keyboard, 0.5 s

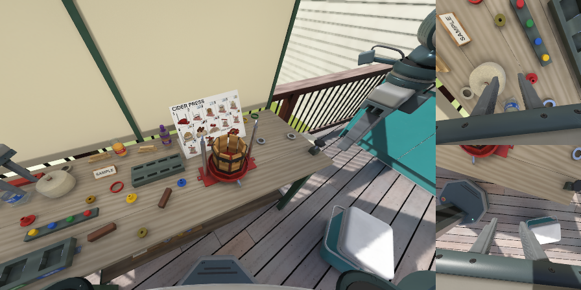R 373 289 291, 0 100 0, 86 0 51, 49. L -731 510 273, 0 100 0, 2 0 -100, 43. Base. Head -1 46. Camera 665, 0 72 69, 100 0 0

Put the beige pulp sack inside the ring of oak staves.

B -16 93 -7.9
